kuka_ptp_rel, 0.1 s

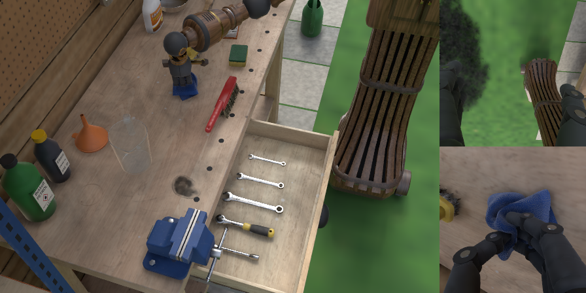R joints 30 55 55 30 -110 -53, 417 -737 217, -32 -12 -94, 88 34 -34, 3, tips 0 -11 145, 23 1 146, 0 10 147, -23 5 145. L joints -10 141 120 -47 58 -68, 436 370 454, 0 0 -100, 0 -100 0, 126, tips 0 76 145, 23 -74 147, 0 -74 147, -23 -74 147. Torso joints 791. Camera 1517 -176 1350, -58 -23 -78, -32 95 -5

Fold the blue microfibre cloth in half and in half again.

R: PTP_REL {A1 1.55, A2 -1.27, A3 -1.20, A4 -3.21, A5 -0.61, A6 -0.81}
R: GRIP(0.0)
L: PTP_REL {A1 -0.16, A2 0.09, A3 -0.14, A4 0.11, A5 -0.06, A6 -0.13}
